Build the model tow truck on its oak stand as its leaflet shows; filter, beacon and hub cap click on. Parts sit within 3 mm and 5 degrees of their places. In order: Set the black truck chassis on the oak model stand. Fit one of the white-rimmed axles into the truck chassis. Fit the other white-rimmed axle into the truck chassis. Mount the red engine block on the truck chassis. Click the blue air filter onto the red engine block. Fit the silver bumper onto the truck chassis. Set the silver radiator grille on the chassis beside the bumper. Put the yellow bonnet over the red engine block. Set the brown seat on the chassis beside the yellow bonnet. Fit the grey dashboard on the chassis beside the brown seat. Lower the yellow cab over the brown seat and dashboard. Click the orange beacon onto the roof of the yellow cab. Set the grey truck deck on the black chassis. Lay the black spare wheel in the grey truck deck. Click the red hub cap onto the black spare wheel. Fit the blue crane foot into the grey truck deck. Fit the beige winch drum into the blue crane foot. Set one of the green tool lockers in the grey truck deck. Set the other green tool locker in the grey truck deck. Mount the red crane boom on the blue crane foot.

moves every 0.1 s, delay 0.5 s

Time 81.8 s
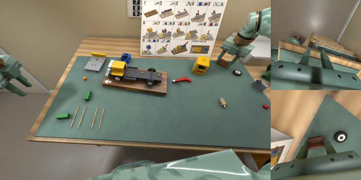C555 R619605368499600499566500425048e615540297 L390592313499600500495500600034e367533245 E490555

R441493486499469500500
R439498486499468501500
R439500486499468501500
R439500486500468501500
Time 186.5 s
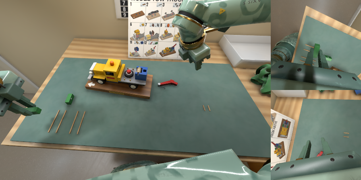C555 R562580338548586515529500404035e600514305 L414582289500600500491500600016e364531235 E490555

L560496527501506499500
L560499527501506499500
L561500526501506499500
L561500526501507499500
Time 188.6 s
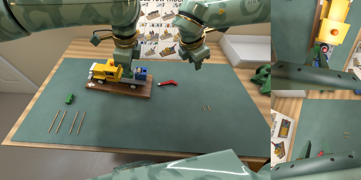C555 R562580339548586515529500404035e600514305 L491580325499600500518501598016e427521295 E490555

L500504499
L500504499
L500504500
L500504500
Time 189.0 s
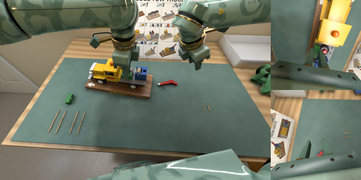C555 R562580339548586515529500404035e600514304 L491582326500600499518500598016e425522295 E490555

L500504499
L500504499
hold
L500500500
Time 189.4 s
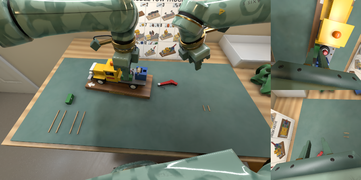C555 R562580339548586515529500404035e600514305 L491584325500600499518501598016e425524295 E490555

hold
hold
L500500500500499500514
L500500500500499500507
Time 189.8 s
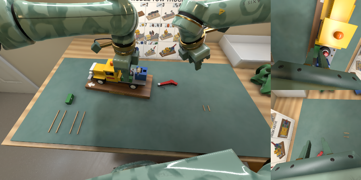C555 R562580339548586515529500404035e600514304 L491586325500600499518501598016e425525296 E490555

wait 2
L500497499
L500485498
L496471498500503500500
L480467495500513500500
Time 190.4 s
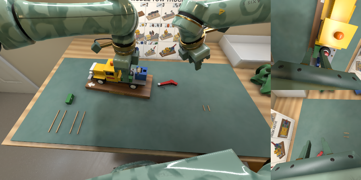C555 R562580339548586515529500404035e600514305 L491586326500600499518501598023e425525296 E490555

L461470491500525500512
L446482488500534500500
L439494487500539500500
L436500486500541500500
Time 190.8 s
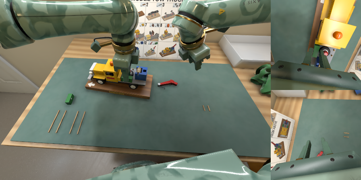C555 R562580339548586515529500404035e600514304 L491583325500600499518501598023e425523295 E490555

L436501485500541501500
L436503485500541501500
L437507485499540501500
L441519486499537501500
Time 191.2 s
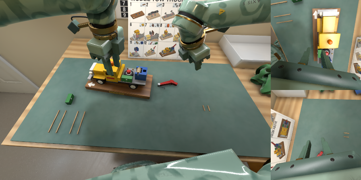C555 R562580339548586515529500404035e600514305 L476572322500600500548500588035e412520291 E490555

L449531488500533501500
L466543492500522501500
L483549496499511501500e493539485
L495543499
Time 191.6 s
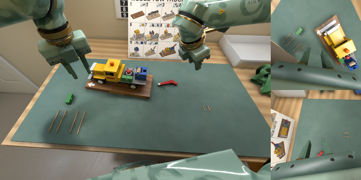C555 R562580339548586515529500404035e600514305 L450572316501600500589499545035e389529278 E490555

L499530499
L500515499
hold
hold
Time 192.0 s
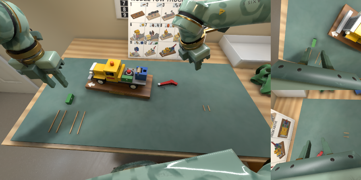C555 R562580339548586515529500404035e601514305 L429584311501600500600499501035e377543264 E490555

hold
L501507499
L501514499
L501515499
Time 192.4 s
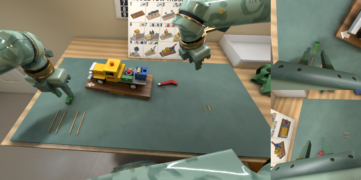C555 R562580338548586515529500404035e600514304 L428597311500600499600500498035e377552262 E490555

L500511500
L500505500
hold
hold
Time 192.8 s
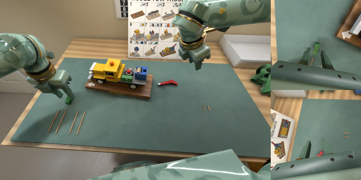C555 R562580338548586515529500404035e600514304 L428600311500600499600500498035e377553261 E490555

L500500499501500500465
hold
hold
hold
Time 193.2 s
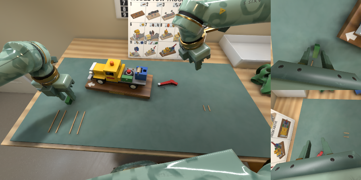C555 R562580338548586515529500404035e600514304 L428604311500600499600500498035e377556261 E490555

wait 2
L501484500500499500500
L503468501500498500500
L507453502499496500500
L513444505499493500500
L522442510500487500500
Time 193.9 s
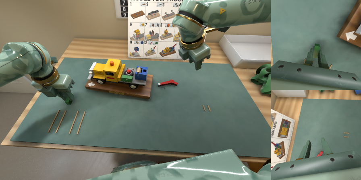C555 R562580338548586515529500404035e600514304 L428604311500600500600500498016e377556260 E490555

L532447514500481500500
L543459518499475500500
L551471521500470500500
L555483524501467500500
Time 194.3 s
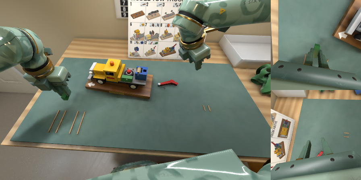C555 R562580338548586515529500404035e600514304 L429592311500600499600500501016e377549263 E490555

L557492525501466500500
L558498525501465499500
L559500525501465499500
L559501526501465499500
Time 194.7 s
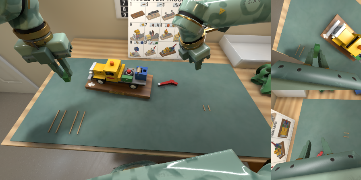C555 R562580338548586515529500404035e600514305 L442570317500600499596500528016e386530275 E490555

L557504525501466500500
L548517521501472500500
L536530516502478499500
L520534509502487499500
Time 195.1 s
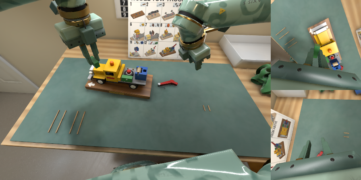C555 R562580338548586515529500404035e600514304 L466566328499600499571502571016e407519288 E490555

L508528504501495499500
L502516500
hold
hold
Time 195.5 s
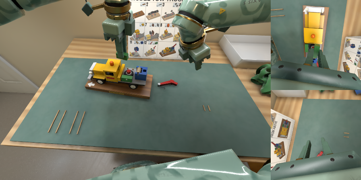C555 R562580338548586515529500404035e600514304 L489568339499600498530502595016e432517295 E490555

hold
L499501500
L498503500
L498504500500499500500
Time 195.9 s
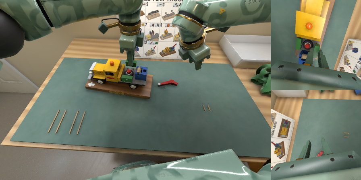C555 R562580338548586515529500404035e600514304 L494580341500600500518501598016e438523297 E490555

L498504500
L498503500
L499504499
L500504499
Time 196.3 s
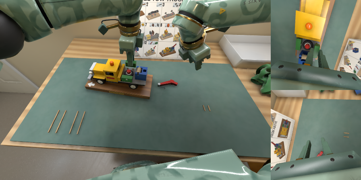C555 R562580338548586515529500404035e600514304 L494580341500600500519500598016e437523297 E490555

L500504500
L500504500
L500504499
L500504499
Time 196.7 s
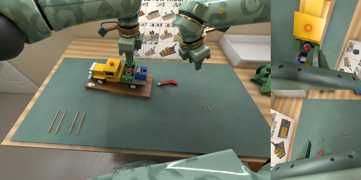C555 R562580338548586515529500404035e600514304 L493582341500600500518500598016e437524297 E490555

L500504499
L500503500
hold
L500500499
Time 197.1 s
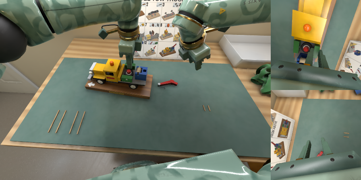C555 R562580338548586515529500404035e600514304 L493584341500600500518500598016e437526297 E490555

hold
hold
L500500500500500500514
L500500500500500500507
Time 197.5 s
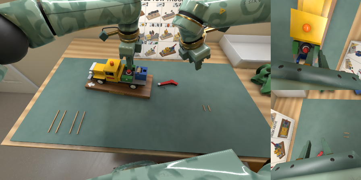C555 R562580338548586515529500404035e600514304 L493586341500600500518500598016e436527297 E490555

hold
hold
L500492499
L500479499
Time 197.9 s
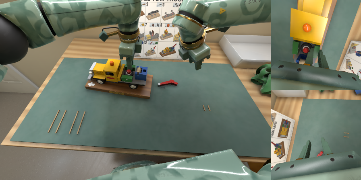C555 R562580338548586515529500404035e600514304 L493586341500600500518500598017e436527297 E490555

L497464497
L491452494
L477457487500500500540
L461477478500500500540
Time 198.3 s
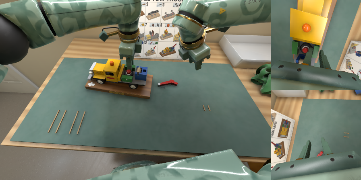C555 R562580338548586515529500404035e600514304 L493586341500600499518501598023e437527297 E490555

R492500498 L449493472500500500540
R480500496 L445499470499500500517
R467504494 L447500470
R457510491500501500500 L451500471
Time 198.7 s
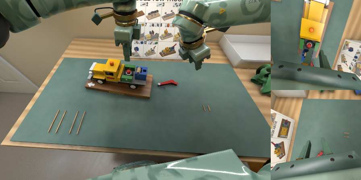C555 R562580338548586515529500404035e600514304 L491570340500600500518500598023e435519296 E490555

R456522491 L459500476
R463535492 L469500482
R476538495500500501500 L481500489
R489531498 L492500494
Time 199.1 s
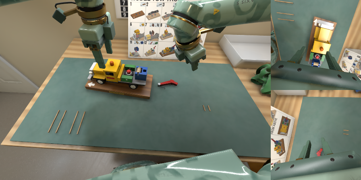C555 R556580337548586515529500404035e598514306 L470566328501600501518499598070e413514289 E490555

R497519499
R500508499
R500502499
L500500500
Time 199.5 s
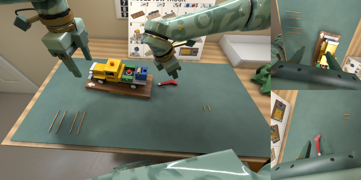C555 R540591334549586514528500404035e582520314 L455566319501600500518500598070e396514280 E490555

hold
R500504500500500500497
R500511500
R500515500500501500500
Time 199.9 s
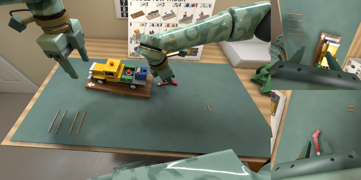C555 R538598334548586514528500404035e579526317 L454566318500600499518501598070e394514278 E490555

R500514499
R500509499
hold
hold
R500499500500500500468
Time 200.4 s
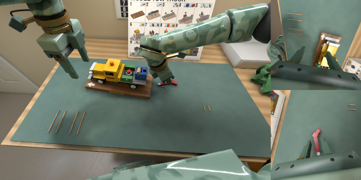C555 R538600334548586514528500404032e579528317 L454566319500600499518501598070e394514278 E490555

hold
hold
hold
hold
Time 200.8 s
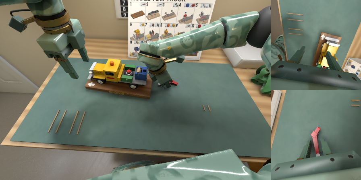C555 R538605334548586514527500404032e578531317 L454566319500600499518501598070e394514278 E490555

hold
R499485499499499501500
R499468499497498502500
R496451499492495504500
R493443498487491507500
R490446497481486512500
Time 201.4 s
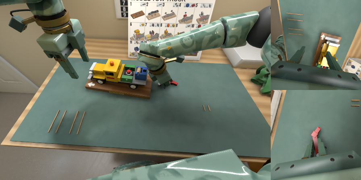C555 R538605334548586514527500404014e578531317 L454566319500600499518501598070e394514278 E490555

R488457496476482516500
R487469497475480519500
R487477497476480521500
R486484496479479523500
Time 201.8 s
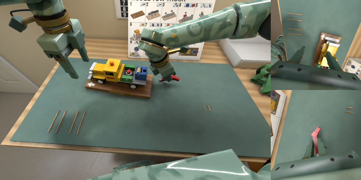C555 R537593334545589511531496405014e581523316 L454566319500600499518501598070e394514278 E490555

R486488496480479524500
R486492496482480525500
R486494497483481527500
R487496497485481528500
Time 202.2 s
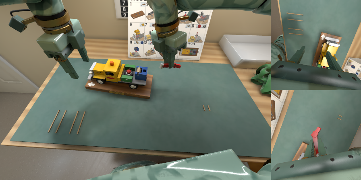C555 R532574332525596489556477421014e586516312 L454566319500600499518501598070e394514278 E490555

R487496497486482530500
R487496497488483531500
R487496497489484532500
R487495497490486533500
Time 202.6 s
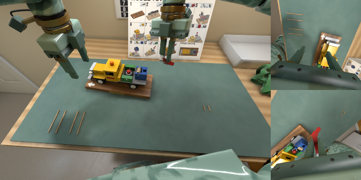C555 R526568331499593463584481449014e588519312 L454566319500600499518501598070e394514278 E490555

R488495497491488533500
R489495498493490532500
R490496498494492530500
R492499499496495523500
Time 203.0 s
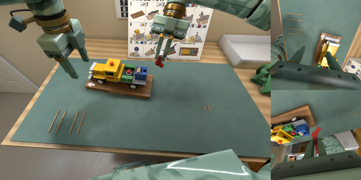C555 R520566330474577441596513475014e588528314 L454566319500600499518501598070e394514278 E490555

R495502499497497516500
R497502499498499509500
hold
hold
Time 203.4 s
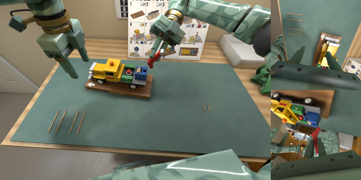C555 R515564329456550425583555488014e586537315 L454566319500600499518501598070e394514278 E490555

hold
hold
hold
R500502499500499499500
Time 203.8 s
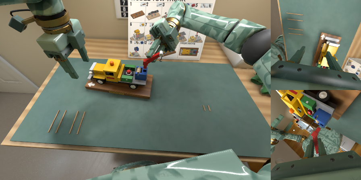C555 R513564329449533421566574488014e585544315 L454566319500600499518501598070e394514278 E490555

R500504498
R500505498499499499500
R500505499499499499500
R500505499
R500505499500500499500
R501505499
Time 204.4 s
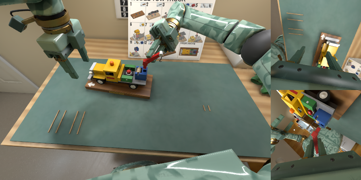C555 R513565329449533420567574488014e585544315 L454566319500600499518501598070e394514278 E490555

R501505500
R500505500
R500504499
R500504499
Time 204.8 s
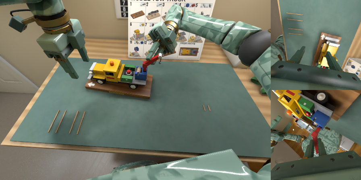C555 R512567329451533419568573489014e584545315 L454566319500600499518501598070e394514278 E490555

R500505499
R500505499
R500505499
hold
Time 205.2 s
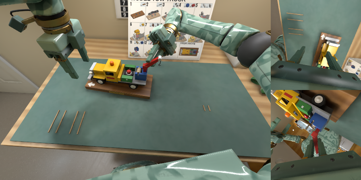C555 R513570329451533420568572488014e583546315 L454566319500600499518501598070e394514278 E490555

hold
hold
R500499500500500500514
R500499500500500500510
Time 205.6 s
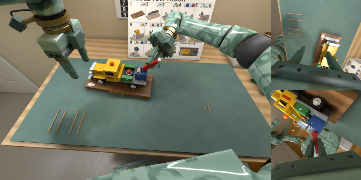C555 R513572329451533420568572488014e583547315 L454566319500600499518501598070e394514278 E490555

hold
hold
R502498502
R505496507
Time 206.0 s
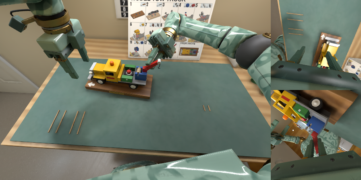C555 R513573329451533420568572488014e583547315 L454566319500600499518501598070e394514278 E490555

R510493514501500499500
R514489520503500498500
R515483523506500497500
R515479523509500495500
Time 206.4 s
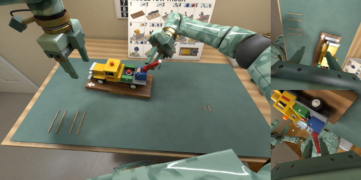C555 R513572329451533420568572488024e583547315 L454566319500600499518501598070e394514278 E490555

R513474521511500493500
R512467518512500492500
R510464515512500492536
R508466512512500492500
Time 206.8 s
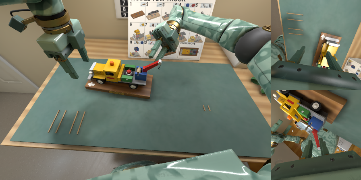C555 R517569336451536421569572490024e581543316 L454566319500600499518501598070e394514278 E490555

R504475507509500494500
R502488503
R501498500501499499500
hold
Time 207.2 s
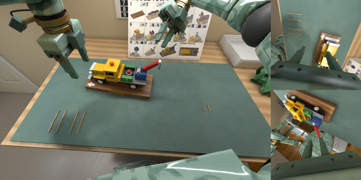C555 R523557345455553428576565501024e576531318 L454566319500600499518501598070e394514278 E490555

hold
hold
R500499499
hold
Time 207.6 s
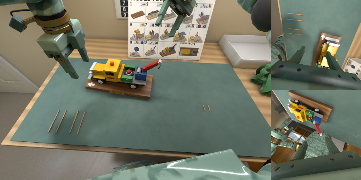C555 R524549348459563434580560507060e573521317 L454566319500600499518501598070e394514278 E490555

hold
hold
hold
hold
